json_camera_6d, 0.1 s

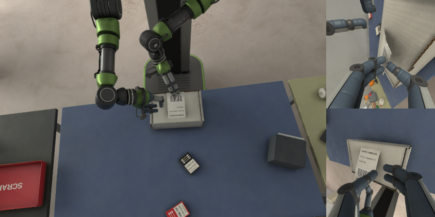R -23 -8 946, 52 25 81, -83 38 41, 11, tips 0 -15 145, 12 14 147, -12 14 147. L 51 -72 983, 44 89 7, 2 -8 100, 1, tips 0 20 145, 12 1 146, -12 1 146. Base. Camera 1016, -8 -37 -92
{"right": {"position": [-0.023, -0.008, 0.946], "rotation": [0.206, 0.889, -0.409, -0.827, 0.382, 0.413], "gripper": 0.011, "thumb": [0.000, -0.015, 0.145], "index": [0.012, 0.014, 0.147], "middle": [-0.012, 0.014, 0.147]}, "left": {"position": [0.051, -0.072, 0.983], "rotation": [-0.897, 0.439, 0.052, 0.017, -0.083, 0.996], "gripper": 0.001, "thumb": [0.000, 0.020, 0.145], "index": [0.012, 0.001, 0.146], "middle": [-0.012, 0.001, 0.146]}, "base": [0.000, 0.000, 0.000]}

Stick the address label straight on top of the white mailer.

{"right": {"position": [0.025, -0.008, 0.954], "rotation": [0.206, 0.889, -0.409, -0.827, 0.382, 0.414], "gripper": 0.012, "thumb": [0.000, -0.016, 0.145], "index": [0.012, 0.014, 0.147], "middle": [-0.012, 0.014, 0.147]}, "left": {"position": [0.052, -0.071, 0.992], "rotation": [-0.896, 0.435, 0.089, 0.006, -0.188, 0.982], "gripper": 0.003, "thumb": [0.000, 0.014, 0.146], "index": [0.012, -0.007, 0.146], "middle": [-0.012, -0.007, 0.146]}, "base": [0.000, 0.000, 0.000]}
